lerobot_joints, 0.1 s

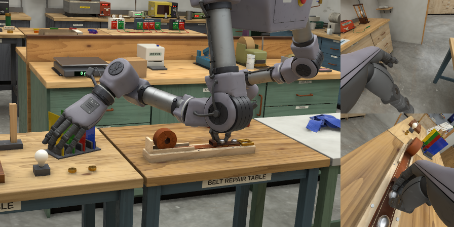R joints -11 34 81 73 -60 -79, 324 -410 58, -1 -1 -100, 53 85 -1, 16, tips 16 29 125, 22 61 126, 5 58 125, -12 43 56, -28 40 51. L joints -23 6 119 -38 -80 115, 328 412 247, 48 8 -87, 17 -99 0, 96, tips 15 12 123, 26 -105 124, 5 -106 125, -16 -106 122, -40 -102 103. Torso joints 723. Base. Camera -664 1326 682, 56 -79 -26, -80 -59 6
{"right_j1.pos": -10.8, "right_j2.pos": 33.8, "right_j3.pos": 81.4, "right_j4.pos": 72.8, "right_j5.pos": -60.0, "right_j6.pos": -78.8, "right_grip.pos": 17, "right_thumb_x.pos": 15.6, "right_thumb_y.pos": 28.6, "right_thumb_z.pos": 124.7, "right_index_x.pos": 21.7, "right_index_y.pos": 60.9, "right_index_z.pos": 125.6, "right_middle_x.pos": 5.0, "right_middle_y.pos": 58.4, "right_middle_z.pos": 125.3, "right_ring_x.pos": -11.8, "right_ring_y.pos": 43.0, "right_ring_z.pos": 56.0, "right_little_x.pos": -27.8, "right_little_y.pos": 40.4, "right_little_z.pos": 51.0, "left_j1.pos": -23.4, "left_j2.pos": 5.7, "left_j3.pos": 119.0, "left_j4.pos": -37.9, "left_j5.pos": -79.6, "left_j6.pos": 114.5, "left_grip.pos": 100, "left_thumb_x.pos": 15.0, "left_thumb_y.pos": 12.0, "left_thumb_z.pos": 123.1, "left_index_x.pos": 25.9, "left_index_y.pos": -105.4, "left_index_z.pos": 124.4, "left_middle_x.pos": 5.0, "left_middle_y.pos": -106.2, "left_middle_z.pos": 125.3, "left_ring_x.pos": -16.1, "left_ring_y.pos": -106.4, "left_ring_z.pos": 121.7, "left_little_x.pos": -39.7, "left_little_y.pos": -102.0, "left_little_z.pos": 103.2, "t1.pos": 722.7, "forward.pos": 0.0, "left.pos": 0.0, "turn_left.pos": 0.0}

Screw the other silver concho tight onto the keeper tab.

{"right_j1.pos": -19.4, "right_j2.pos": 31.4, "right_j3.pos": 89.5, "right_j4.pos": 58.8, "right_j5.pos": -41.1, "right_j6.pos": -47.0, "right_grip.pos": 1, "right_thumb_x.pos": 17.1, "right_thumb_y.pos": 41.2, "right_thumb_z.pos": 121.2, "right_index_x.pos": 20.7, "right_index_y.pos": 54.0, "right_index_z.pos": 123.5, "right_middle_x.pos": 5.0, "right_middle_y.pos": 52.4, "right_middle_z.pos": 123.0, "right_ring_x.pos": -11.7, "right_ring_y.pos": 43.1, "right_ring_z.pos": 56.0, "right_little_x.pos": -27.6, "right_little_y.pos": 40.5, "right_little_z.pos": 51.1, "left_j1.pos": -23.4, "left_j2.pos": 5.7, "left_j3.pos": 119.0, "left_j4.pos": -38.0, "left_j5.pos": -79.7, "left_j6.pos": 114.6, "left_grip.pos": 100, "left_thumb_x.pos": 15.0, "left_thumb_y.pos": 11.9, "left_thumb_z.pos": 123.1, "left_index_x.pos": 25.9, "left_index_y.pos": -105.4, "left_index_z.pos": 124.4, "left_middle_x.pos": 5.0, "left_middle_y.pos": -106.2, "left_middle_z.pos": 125.3, "left_ring_x.pos": -16.1, "left_ring_y.pos": -106.4, "left_ring_z.pos": 121.7, "left_little_x.pos": -39.7, "left_little_y.pos": -102.0, "left_little_z.pos": 103.2, "t1.pos": 722.4, "forward.pos": 0.0, "left.pos": 0.0, "turn_left.pos": 0.0}
